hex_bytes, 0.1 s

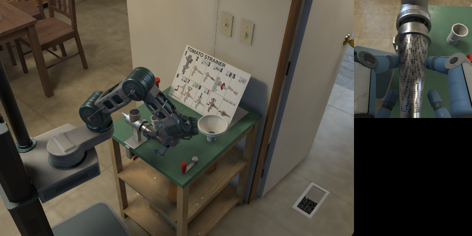R -81 1145 1166, -51 73 46, 86 47 20, 75, tips 0 -42 158, 39 0 159, 0 52 157, -53 0 157. Base. Camera 2031, 0 66 75, 100 0 0

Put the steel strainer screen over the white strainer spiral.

81E7F18108008008009F2800800800800800800800800800800800800800800800
